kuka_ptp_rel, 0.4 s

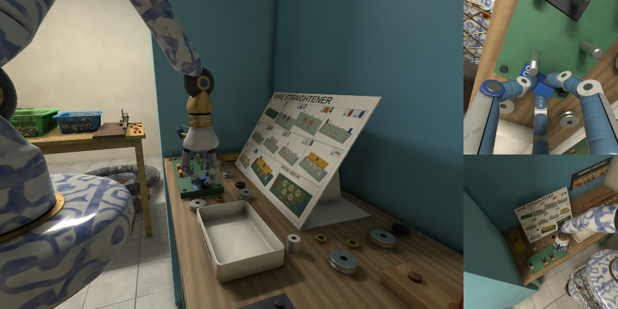R joints -52 30 -26 123 26 31 8, 394 191 39, 1 1 -100, 100 -3 1, 15, tips 0 -13 145, 14 9 146, -14 9 146. Torso joints 534. Base. Camera 281 -360 280, 32 90 -29, 94 -33 1

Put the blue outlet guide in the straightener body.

GRIP(28.1)
SET_thumb({thumb_x 0.0, thumb_y -18.6, thumb_z 5.3})
SET_index({index_x 23.7, index_y 11.3, index_z 9.5})
SET_middle({middle_x -23.2, middle_y 11.2, middle_z 9.2})
